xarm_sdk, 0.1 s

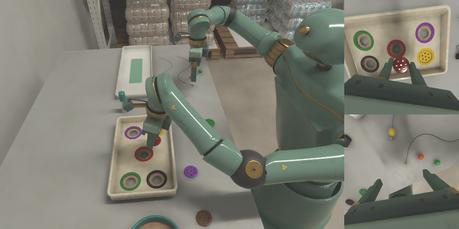R 466 -316 96, 0 0 -100, -34 -94 0, 110. L 676 16 78, 17 -8 -98, -40 -91 0, 43. Camera 673 515 656, -9 -72 -69, -99 14 -2
right.set_servo_cartesian([466.1, -315.6, 95.9, 179.9, 0.1, -19.8])
right.set_gripper_position(850)
left.set_servo_cartesian([676.3, 15.5, 78.0, 179.8, -10.9, -23.8])
left.set_gripper_position(333)

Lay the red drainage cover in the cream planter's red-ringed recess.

right.set_servo_cartesian([466.0, -315.6, 95.9, 180.0, 0.2, -19.8])
left.set_servo_cartesian([710.4, 22.0, 59.9, 180.9, -11.4, -24.0])
left.set_gripper_position(249)
